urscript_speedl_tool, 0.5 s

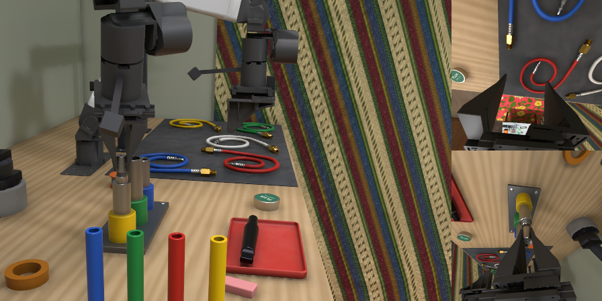R -143 187 627, -11 95 31, -96 -2 -28, 15. L 23 201 1017, 1 100 1, 10 -1 100, 75. Camera 315, 1 25 97, 100 -4 0

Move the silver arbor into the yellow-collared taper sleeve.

speedl(in_tool([0.000, -0.002, 0.000, -0.23, 0.00, -0.61]), a=5) # right
rq_move(240) # right
speedl(in_tool([0.000, 0.000, 0.000, 0.00, 0.00, 0.00]), a=5) # left
rq_move(0) # left
